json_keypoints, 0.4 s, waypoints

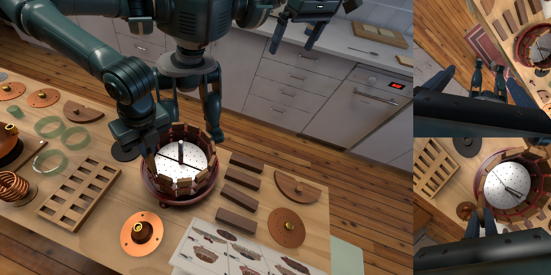R 507 -272 238, 0 0 -100, -34 94 0, 11. L 386 158 405, 0 0 -100, 0 -100 0, 110. Base. Camera 784 -262 653, -53 28 -80, 33 94 11
{"right": {"points": [507.4, -271.6, 358.4, 512.3, -286.3, 238.4, 501.8, -257.2, 238.4]}, "left": {"points": [385.7, 157.7, 525.4, 385.8, 92.6, 405.5, 385.7, 222.6, 405.4]}, "base": [0.0, 0.0, 0.000]}

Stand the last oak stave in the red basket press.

{"right": {"points": [509.9, -272.7, 330.1, 513.1, -282.2, 210.1, 506.1, -263.5, 210.1]}}
